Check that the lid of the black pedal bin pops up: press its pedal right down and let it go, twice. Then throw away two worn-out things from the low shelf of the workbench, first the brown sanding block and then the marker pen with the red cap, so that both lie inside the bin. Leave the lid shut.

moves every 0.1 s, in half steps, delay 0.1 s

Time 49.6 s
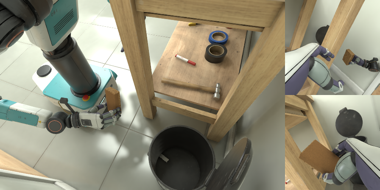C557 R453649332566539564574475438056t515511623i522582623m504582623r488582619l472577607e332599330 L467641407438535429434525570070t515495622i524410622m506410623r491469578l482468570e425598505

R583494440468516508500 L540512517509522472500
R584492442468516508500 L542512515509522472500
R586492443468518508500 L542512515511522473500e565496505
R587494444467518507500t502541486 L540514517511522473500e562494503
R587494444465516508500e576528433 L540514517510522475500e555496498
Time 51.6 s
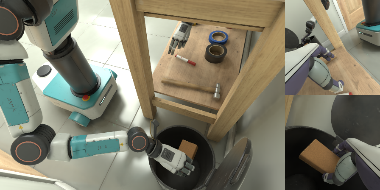C557 R518675283533594494581468451056t515512623i521582623m505582623r487583620l472577607e403615288 L526665430477597493546517587070t515495622i524410622m506410623r491469578l482468570e482604489

L539532515504522475500
Rt501535489i500477497m500487497 L530532514506520477500
Ri500478498 L523526510505516481500
Rt501534490 L515520507504512485500
L509512505503508490500
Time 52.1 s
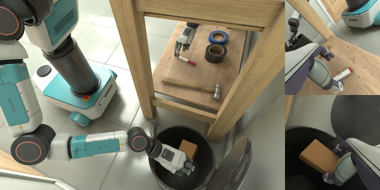C557 R518675283533594494581468451056t515511623i521582623m504582623r487583620l472577607e403615289 L536674434497600499564503577070t515495622i524410622m506410623r491469578l482468570e487605484

Rt501535489i499477497
Rt501537488i499476497 L500500500
Rt501538487i499475497m501486497
hold
Rt500520496i500488499m500493499r500497500 L498508499t500497500i500508501m500504500
Rt501500500i500499500m499500500r500499500 L500524497t500493500i500512501m500507500
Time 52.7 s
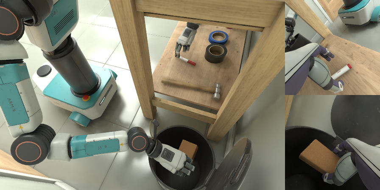C557 R518675283533594494581468451056t514512623i521582623m504582623r487583620l472577607e403615289 L537675434500600500566500575070t515495622i524410622m506410623r491469578l482468570e487605483

Rt500499500i500501500m500501500r500501500l500501500 L500538497t500490500i500514500m500510500
L500544497t500490500i500511500m500511500
Rt499500500i500501500m500501500r500502500l500502500 L498542499t500493500i500509500m500511500
Ri500501500m500501500r500502500l500502500 L497534498t500495500i500504500m500505500
Rt500496499i500505500m500505500r500505500l500505499 L498522499t500495500i500503500m500505500
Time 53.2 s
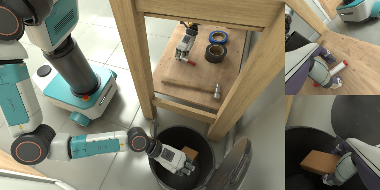C557 R518675283533594494581468451061t514508623i521585623m504584623r487584620l472578607e403615289 L536686434500600500566500575042t516483622i524427623m506425623r491469578l482468570e487609479

Rt500494499i500507500m500508500r500508500l500509498 L500510500t499493500m500503500
Rt501495499m500506500l501509498 Lt500494498i499506499m500506499r500500499l501500500
Rt500498500i500501500r500503500l500509497 Lt501478493i498513497m500514496r500501496l501501497
Rt500501500m500499500l500505498 Lt504466486i497519495m499520493l502501496
Rm500499500 Lt502479493i498517497m500513496r500501496
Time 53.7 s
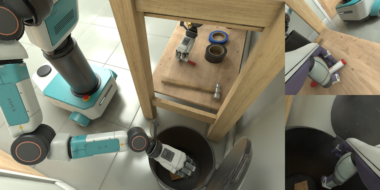C557 R518675283533594494581468451072t515504622i521591622m504591623r487592620l472589604e403615288 L536688433500600501566500575017t516468619i523437621m506436621r491469576l482468568e487610477

Lt500496499i499510499m500505499r500501496l502500496
Lt499499500i500509499m500502500r500501496l501501496
Rl500499501 Lr500501496
L500498500t500490498i500509498m500505500r500501496l501501496
L500494500t501488497r500501496l501500496
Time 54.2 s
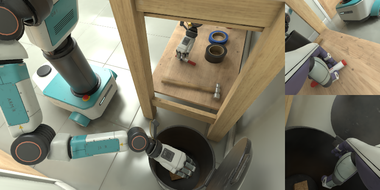C557 R518675283533594494581468451070t514505622i521590623m504590623r487591620l472590604e403615288 L536688433500600500566500575013t515469620i523442622m506440620r492471571l483470562e487610477

Rl500501500 L500486500t502487496r500501496
L500478500t502485495i499508498m500506499r500501496
L499470502r500500496l500499499
L500460500t503485495m500507498l500499499
L500464500
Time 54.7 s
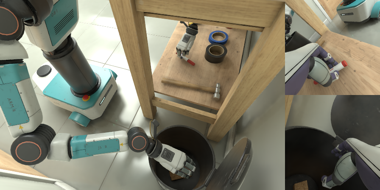C557 R518675283533594494581468451070t514505622i521590623m504590623r487591620l472591604e403615288 L536682434500600501566500575012t515469621i524443622m506441622r492472567l484469558e487608479

L500482500t503484495r500500497
hold
hold
hold
hold
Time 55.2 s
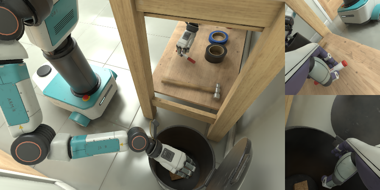C557 R518675283533594494581468451070t514505622i521590623m504590623r487591620l472591604e403615288 L536679433500600501566500575011t515469621i524443622m507442622r492472565l483469557e487607481

L501498498
Lt504484494
L500498500
hold
hold
Rt501504500i500497501m500497500r501498499l500497501 L490492497499494504500
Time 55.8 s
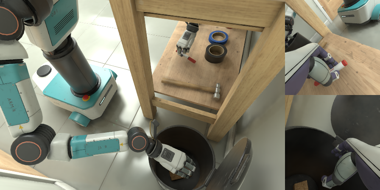C557 R518675283533594494581468451070t514505622i521590623m504590623r487591620l472591604e403615288 L536679433500600500566500575011t516469621i524443622m507442622r492472565l483469557e487607481

Rt501507500i500493501m500493500r501495499l500494502 L477486490499486512500
Rt500510500i500490500m500490500r500492500l500491503 L467480487499482517500
Rt500510500i500490500m500489500r500490500l501491502 L461478485500478520500
Ri500493500m500493500r500489500l501491502 L455474483498476522500
Rt500505500i500498500m500495500r500495500l500497501 L451474482499474524500e477494525
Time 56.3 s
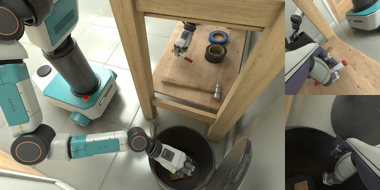C557 R518675283533594494581468451052t515514622i521580623m504581623r487584620l472582606e403615288 L530675430488599499555507583011t517469621i524443622m507442622r492472565l483469557e484607484

Rt500504500i500497500m500496500r500495500l500498500 L451472482499474524500
Rt500498499i500494499r500497500l500498500 L451472482499474524500
Rt501513496i500487498m500493498 L450472479499472524500
R499496502500500497500t500498500i500499500m500499500 L452472480499472524500
R494482508502498491500t500500501 L451474482497474526500
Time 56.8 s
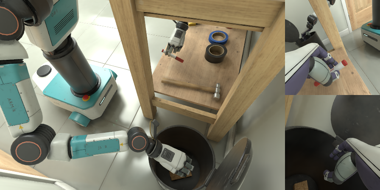C557 R518675283533594494581468451038t515520621i521571622m504573623r488575619l472576607e403615288 L515667425467594493529517594011t517469621i524443622m507442622r492472565l483469557e476606491

R488464516502498484500t500499501i500503501m500501501 L450474483499474527500
R480446522503498477500t500500501i500502500m500501500l501498500 L450474483500472526500
R472438532505496471500t500501500m500501500 L451474482499472524500t503483494i498507498m499507497
R461436540510494467500e425504520 L449474480496474525500
R448438546513492467500 L449474480496474525500
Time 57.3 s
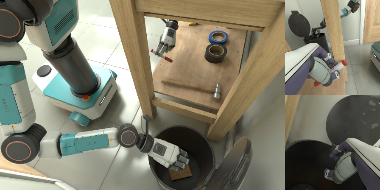C557 R515664288549587497576456452037t515521622i521573623m504573623r488575619l473575607e392616291 L501660419449584481499522598011t517469621i524443622m507442622r492472565l483469557e467603498

R435446550521490470500 L449474480496474525500
R424460555527488475500 L449476478495474526500
R415476556529486482500 L450476476493476525500
R411488558531486486500 L450478476491476524500
R409496558533484490500 L450480476490476525500
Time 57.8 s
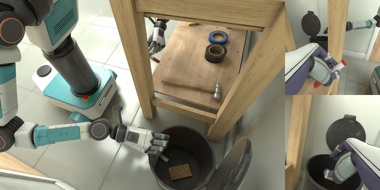C557 R497651303567571519569449449038t515521622i521574623m504574623r488575619l473574607e367615300 L487653413437569463470522593011t517469621i524443622m506443622r492472565l483469557e455601504

R410500556535484492500 L449480475487476526500
R411500555535484492500 L450480473487476526500
R410500556533484493500 L448480472487476526500e439500500
R411500558533484493500e439470551 L450480473486476524500e436500498
R413500559533484493500 L450482473487476523500
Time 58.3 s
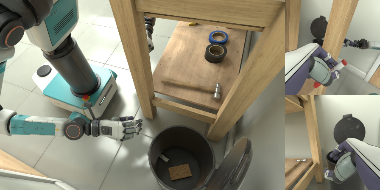C557 R472650320567555549573460445038t515521622i521574623m504574623r488575619l473574607e346608314 L473646405434548442445521581011t517469621i524443622m506443622r492472565l483469557e439601505

R420502562533482493500 L449482470487476523500
R427500567534482496500 L448480472486476524500
R435500573534482499500 L448482472487476526500
R442500577533482500500 L448482472487476526500
R453500582534484502500e489488511 L448482472486478524500
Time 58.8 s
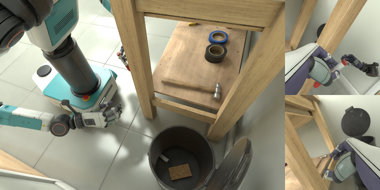C557 R450649339559532574580474446038t515521622i521574623m504574623r488575619l473574607e334600323 L459641396442525423424515563011t517469621i524443622m506443622r492472565l483469557e418601501

R459498587533484503500e493494512 L448480472487478523500
R465498592532482505500e498498503 L454482474488480521500
R471498592531482506500e503504500 L460486476491482518500
R484498592526484505500e507514508 L468490482492486514500
R495500590519488505500 L476492489494490511500
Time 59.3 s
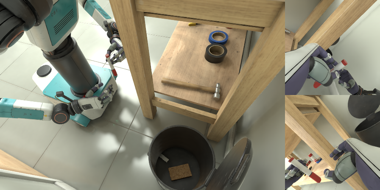C557 R439648364546508588589493454038t515521622i521574623m504574623r488575619l473574607e333598325 L447635388455504411411503545011t517469621i524443622m506443622r492472565l483469557e397597492

R508500577513492503500 L489496494
R515498562 Lt502482493
R517498546 L500498500
R516498535
R510500520 L500500500
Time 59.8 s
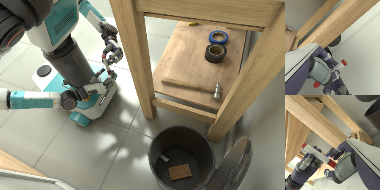C557 R441647383541500591591499459038t515521622i521574623m504574623r488575619l473574607e336604331 L444634387459500409409500541011t517469621i524443622m506443622r492472565l483469557e392596490

hold
hold
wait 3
L497500500
hold
hold
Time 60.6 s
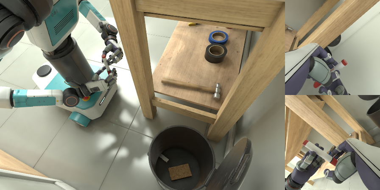C557 R442648386540500591591499460038t515521622i521574623m504574623r488575619l473574607e336606332 L444634387459500409409500541011t517469621i524443622m506443622r492472565l483469557e392596490

Lt501483493m499507496
hold
Rt500502500m500498500r500498500l499494501
R498498496t500505500i500496500m500495500r500495500l499491501
R496498492m500495500
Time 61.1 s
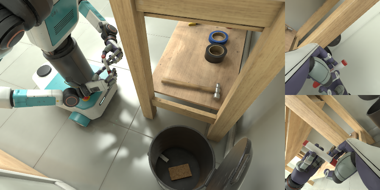C557 R442648386540500591591499460036t515522622i521574623m504573623r488574619l473572608e336605332 L443634387459500409409500541011t516469621i524443622m506443622r492472565l483469557e392596490

Rt500505500m500495500r500495500l500498500
Rt499504500i500496500m500495500r500495500
R500500500t499504500i500496500m500495500r500495500l500498500
Rt500504500i500496500m500495500r500495500l500493500
Rt500505500i500496500m500495500r500495500l500491500
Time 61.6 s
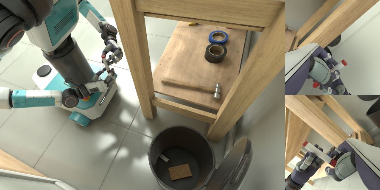C557 R441647385540500591591499460022t515529622i521567623m504565623r488566619l472566608e336605332 L443634387459500409409500541011t516469621i524443622m506443622r492472565l483469557e392596490

Rt500505500i500496500m500495500r500495500l500491499
Rt500505500i500496500m500494500r500495500l500493499
Rt500502500i500495500m500499500r500495500
Rt500500499i500495499r500501500
Rt500500499i500495499r500501500
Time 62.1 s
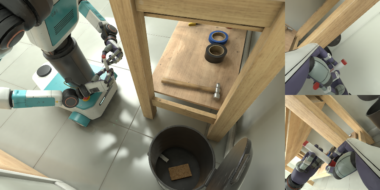C557 R441647385540500591591499460013t515532623i521561622m504560624r488560620l472555607e336605332 L443634387459500409409500541011t517469621i524443622m506443621r492472565l483469557e392596490

Ri500496499l501500500
Rt500507498i500499500m500497499r500498499l501502500
Rt501513496i500497499m500496498 Lt500487495i499506498m500504498
R500498500t502518494i500494498m500494498r500497499l500501500 L502498501t500496499i500502500m500501500r500500499
R498496499t502517494i500492498l500502500 L500496500t500501500i500499500m500499500r500500501l499500500
Lr499500500l500500499
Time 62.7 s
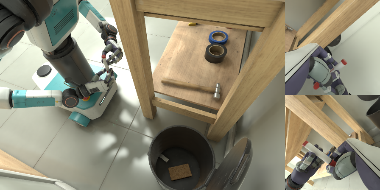C557 R441647385540500591591499460010t515534621i521559622m504559623r488560619l472557607e336605332 L443634387459500409409500541012t517469621i524443622m506443621r492472565l483469557e392596490

R500498500t502515495 Lt500501500i500499500m500499500r500500499l501500500
Ri499492498l500503500 Li500499500m500499500r500500499l501500500
R500500497 L502500504t500503500i500497501m500497500
R492502478l500503500 L508500519t499507500i500491501m500492500r500500503l500500502
R482502455 L516502538t499509501i500485501m500487501l499500508
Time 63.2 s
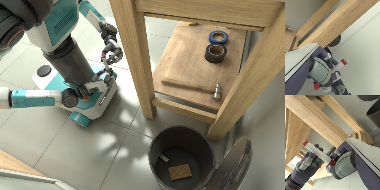C557 R441647384541500591591499459009t515535622i521559622m504558623r487559619l472560607e336605331 L444634387459500409409500541016t517472621i524440622m506441622r492472565l483469556e392595490

R479500433496504499500l500503501e485472478 L524502554t498511501i500485500m500485501r499498509l499500507
R482496417490508500500e480464480 L528502565t499511501i500487500m500486501l499499510e513480526
R487492406484512498500e478462483 L528500565t499512500i500489499m500487500r500499505l500499505e513480526
R495490399478516495500l501496500e480466490 L527500559t500512500i500489499m500488500r500499503l500498504e512484520
R504488398472518496500e483472499 L523500549t500512500i500489499m500488500r500499503l500499502e509488515
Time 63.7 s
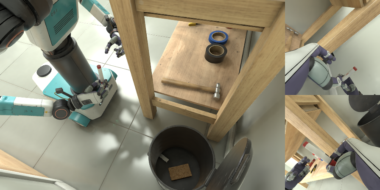C557 R437647365545506589589496455008t515535622i521559622m504558623r488559619l472563608e332597325 L450634402459500409409500541051t515487622i524420624m506421623r491470574l482469566e394591495

R512486400470520496500t501515494l500495499 L516498535t500511500i500489498m500489500l500499502e505492509
R523488406470522496500 L508500519t500511500i500490498m500489500e502494507
R532490411468522498500 Lt500511500i500490498m500489500l500500503
R546492416469522501500t502515494l501502500 Lt500509500i500490497m500488500r500500501
R557494425469522504500 Ll500500501
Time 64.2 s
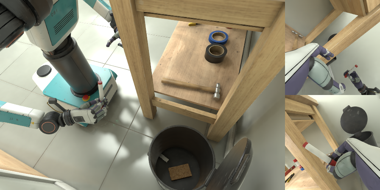C557 R442645338561528574579479443008t515535622i521559622m504558622r488559619l472558607e329592326 L454634410459500409409500541085t515504622i524404621m506404623r492469577l482467569e396589498

R568496434469520506500 Ll500500501
R578498439470520509500i500492498l500502500
R585500444470520512500 L500498500
R588500447470520512500
R589500448470520512500l500502500
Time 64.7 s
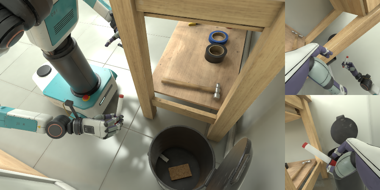C557 R462645319570551551570467437008t515535622i521559622m504558622r488559619l473561607e337601319 L454634410459500409409500541093t515510622i524397619m506395623r492469578l481468570e396589498

R588500450470522512500
R588500450470520512500e578540447
R589502448472520513500
R589510445472518516500
R586520448472514519500
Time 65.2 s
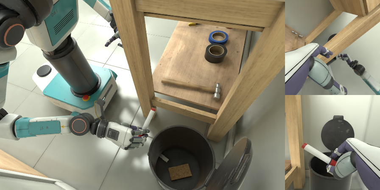C557 R487646303570569520562456435008t515535622i521559622m504558622r488559619l473563607e357613306 L454634410459500409409500541093t515510622i524397619m506395623r492469578l481468571e396589498

R582536450476510524500
R577550454481506528500e605510458
R569562458488502531500e600500457
R559570460492498532500
R546572467495496532500
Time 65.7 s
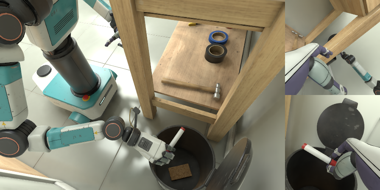C557 R508658289552585500568459439008t515535622i521559622m504558622r488559619l473563607e385618294 L454634410459500409409500541093t515510622i524397619m506395623r492469578l481468571e396589498

R537562476498494529500
R526548483501494521500
R517534488500496516500
R509518495
R504504498500500503500
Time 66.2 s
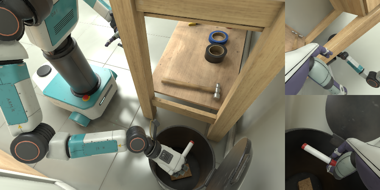C557 R517675283530595500578475443008t515535622i521559622m504558622r488559619l473563607e402616290 L454634410459500409409500541093t515510622i524397619m506395623r492469578l481468571e396589498

Rt503514495l500501500
hold
hold
hold
Rt502507498i499496499m500499500
R499496502t499500500i500501500m500501500
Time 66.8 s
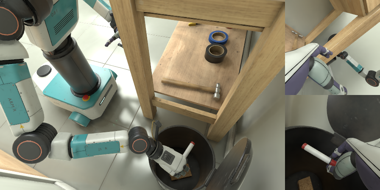C557 R517675282529596500579476443008t515535622i521559622m504557622r488559619l473564607e404616290 L454634410459500409409500541093t515510622i524397619m506395623r492469578l481468571e396589498

Rt500499500r500501500
Rm500501500l500501500
Rt501499500i500501500m500501500r500502500l500502500
Rm500502500r500502500l500502500
R500498500t500495500i500506501m500506500r500506500l500506500
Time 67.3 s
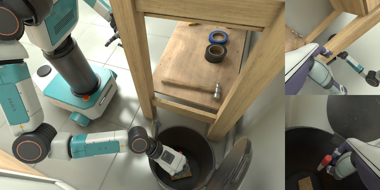C557 R517675283529596500579476443011t515534622i521560622m504559623r488560619l472565607e403616290 L454634410459500409409500541093t515510622i524397619m506395623r492469578l481468571e396589498

Rt500492500i500509501m500509500r500509500l500508500
Rt500492500i500509500m500509500r500509501
Rt500495500i500505500l501503500
hold
Rr500501500l500500501
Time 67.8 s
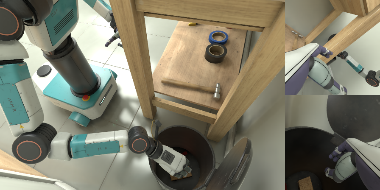C557 R517675283529596500579476443029t515525622i521570623m504569623r488570620l473573607e403616290 L454634410459500409409500541093t515510622i524397619m506395623r492469578l481468571e396589498

Rm500501500l499499500
R500496500t500499500i500501500r500501500l499500500
R496476502497502498500t500496500i500505500m500505500r500504500l500504500
R493452502494502495500t500492500i500508500m500508500r500508500l501506499
R491430505491502493500t500490500i500510500m500510500r500510500l500509499e478484483
R488414506489502491500t500488500i500511500m500511500r500511500l500510498
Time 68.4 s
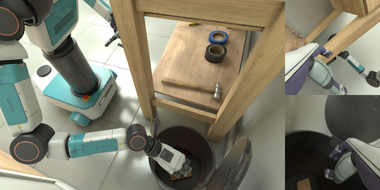C557 R516670283531595497578473443037t515522622i521574623m504574623r487574620l472576607e401616289 L454634410459500409409500541093t515510622i524397619m506395623r492469578l481468571e396589498

R488402509487504490500t500488500i500511500m500511500r500511500l499511497
R491398508485504490500t500488500i500511499m500511500r500511500l500510497
R495396506485504490500t500488500i500511498m500511500r500511500l500508497e494484485
R501394506484504488500t500489500i500511498m500512500r500510500l500508497e502484484
R507394508484504488500t500489500i500511497m500512500r500509500l500508496e513490487
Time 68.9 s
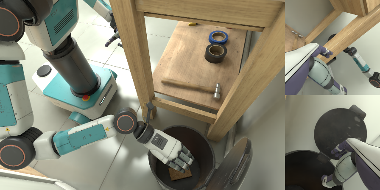C557 R514643284539591484573459445071t515504622i521591622m504591623r487591620l472591604e397611285 L454634410459500409409500541093t515510622i524397619m506395623r492469578l481468571e396589498

R511396506483504489500t500489500i500509497m500511500r500509500l500508496e522494492
R516394505481504488500l500506497e532494495
R521398506483504486500e538496497
R524408501483504486500r500503500e542496498
R528420497486504489500e544494499
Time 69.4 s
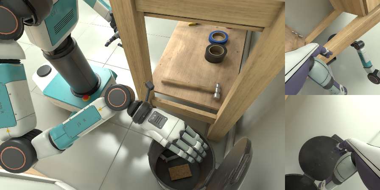C557 R518614285549582468564442450093t514490622i521603619m504605623r487603620l472601599e403609282 L454634410459500409409500541093t515510622i524397619m506395623r492469578l481468571e396589498

R535436484488504493500e545492497
R545456472492502494500e544490496
R555476459495500496500e541488497
R560488450497500498500e540486498
R554498454
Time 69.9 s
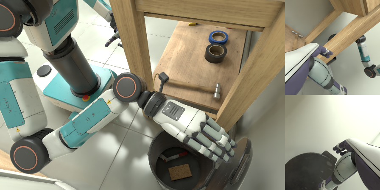C557 R529599279553575460559434454093t514490622i521603619m504605623r487606620l472601598e415607281 L454634410459500409409500541093t515510622i524397619m506395623r492469578l481468571e396589498

R544510461
R530526475
R516540487
R502546497
R491544508
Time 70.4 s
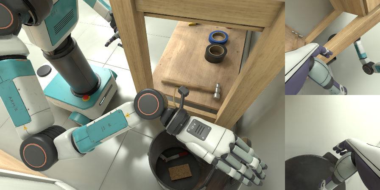C557 R540604270553574459559433455093t514490622i521603619m504605623r487606620l472601598e421606283 L454634410459500409409500541093t515510622i524397619m506395623r492469578l481468571e396589498

R477528520e476512504
R462518532e469508501
R448518543e459514503
R437518555i500495502e452516506
R428524563i500494502e447518509
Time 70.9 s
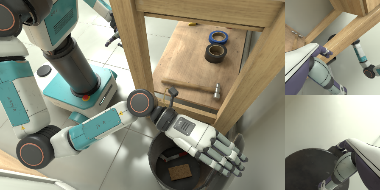C557 R532609277554573459558432455093t514490622i521607617m504605623r487608619l472601598e414610285 L453634410459500409409500541093t515510622i524397619m506395623r492469578l481468571e396589498

R421522568i500495502r500499500e443518514
R422528566e442518518
R428530563i500501500e444518519
R433522556e452514518
R437512555i500502499e456512517
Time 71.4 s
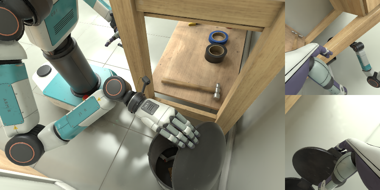C557 R512617294554574459558433455093t515490622i521601620m504605623r487606620l472601598e399615289 L454634410459500409409500541093t515510622i524397619m506395623r492469578l481468571e396589498

R434502558e460510519
R431500558e458510521
R433514556e455510525
R435532556e449510529
R435548556e446508534
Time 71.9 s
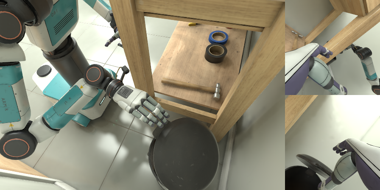C557 R494619309554574459558433455093t515490622i521603619m504605623r487606620l472601598e386618294 L454634410459500409409500541093t515510622i524397619m506395623r492469578l481468571e396589498

R438556556e444506535
R443556549e450504532
R450548544e459500526
R461538533
R471526523
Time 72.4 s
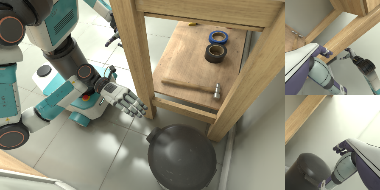C557 R478633323553574459558433455093t515490622i521603619m504605623r487606620l472601598e372619303 L454634410459500409409500541093t515510622i524397619m506395623r492469578l481468571e396589498

R486514512
R496504505
hold
hold
hold
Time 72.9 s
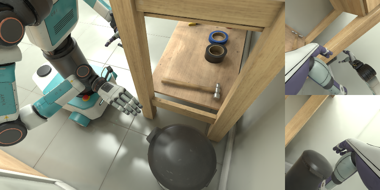C557 R474637327553574459558433455093t515490622i521603619m504605623r487606620l472601598e369619305 L454634410459500409409500541093t515510622i524397619m506395623r492469578l481468571e396589498

hold
hold
hold
hold
hold
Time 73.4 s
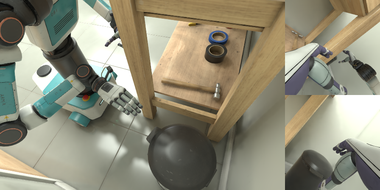C557 R474637327553574459558433455093t515490622i521603619m504605623r487606620l472601598e369619305 L454634410459500409409500541093t515510622i524397619m506395623r492469578l481468571e396589498

hold
hold
hold
hold
hold
